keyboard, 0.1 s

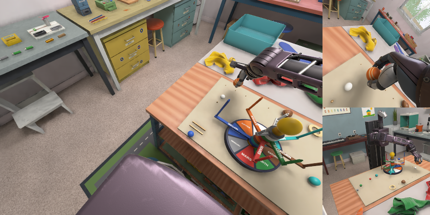R 353 407 394, 0 100 1, 54 -1 84, 33, tips 13 15 104, 20 60 105, 5 60 105, -8 33 50, -17 33 45. Base. Camera 515, 0 85 53, 100 0 0

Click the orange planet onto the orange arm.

> d1 r16 s16 e2 x15 ring 0 0 -1
